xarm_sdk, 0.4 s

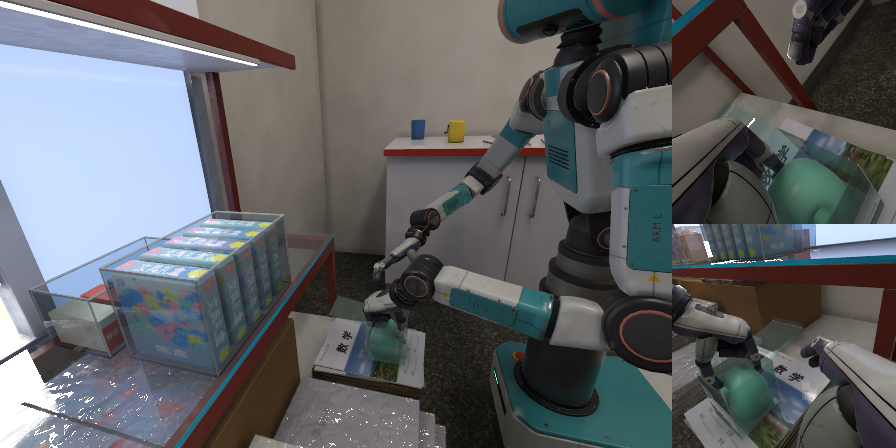R 415 11 175, -27 65 -71, 92 38 0, 93, tips 15 -37 105, 21 130 99, 4 132 103, -13 133 99, -32 124 76. L 457 155 125, -3 -4 -100, -90 43 1, 33, tips 14 -9 123, 15 -81 123, 7 -33 70, -7 -29 64, -18 -31 56. Camera 383 774 635, 27 -90 -35, -96 -27 -4
right.set_servo_cartesian([414.9, 11.3, 175.0, 179.7, -44.8, 112.7])
right.set_gripper_position(850)
right.move_thumb(15.1, -37.2, 104.8)
right.move_index(21.4, 130.4, 99.3)
right.move_middle(3.8, 131.6, 103.1)
right.move_ring(-12.7, 132.6, 99.4)
right.move_little(-32.0, 124.2, 76.3)
left.set_servo_cartesian([456.9, 154.5, 124.8, 179.4, -2.6, -115.6])
left.set_gripper_position(299)
left.move_thumb(14.3, -9.3, 122.5)
left.move_index(15.1, -81.4, 123.1)
left.move_middle(7.0, -32.6, 69.7)
left.move_ring(-7.4, -28.7, 64.3)
left.move_little(-17.6, -31.1, 56.4)

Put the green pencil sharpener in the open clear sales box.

right.set_servo_cartesian([414.9, 11.3, 175.1, 179.7, -44.8, 112.6])
right.move_thumb(15.0, -37.5, 104.5)
right.move_index(21.3, 130.2, 99.5)
right.move_middle(3.9, 132.2, 103.0)
right.move_ring(-12.6, 132.8, 98.9)
right.move_little(-31.9, 123.9, 75.9)
left.set_servo_cartesian([456.0, 155.4, 132.4, 179.4, -2.7, -115.6])
left.set_gripper_position(302)
left.move_thumb(14.3, -9.4, 122.5)
left.move_index(15.1, -83.4, 123.1)
left.move_middle(6.9, -32.5, 70.2)
left.move_ring(-7.4, -28.6, 64.2)
left.move_little(-17.1, -31.1, 57.2)
